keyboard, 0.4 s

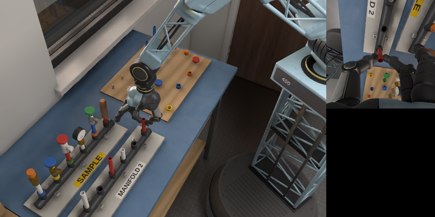R -51 1015 824, -5 100 1, -94 -5 33, 8, tips 0 -18 175, 30 95 176, 0 13 177, -30 94 176. Base. Camera 1154, 2 75 66, 100 -2 0

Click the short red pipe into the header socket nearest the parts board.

> f17 w1 x8
